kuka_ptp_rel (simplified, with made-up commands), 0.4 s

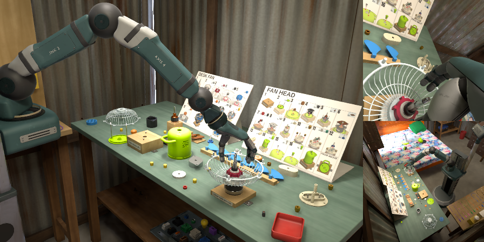R joints 51 52 84 6 0, 505 -519 139, 2 -2 -100, 63 -77 2, 68, tips 15 5 125, 22 88 125, 4 89 125. Torso joints 713. Base. Camera -342 -1028 615, 71 62 -33, 66 -75 0

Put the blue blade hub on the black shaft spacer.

PTP_REL {A1 -3.39, A2 -7.28, A3 5.64, A4 1.93, A5 -0.09}
GRIP(69.6)
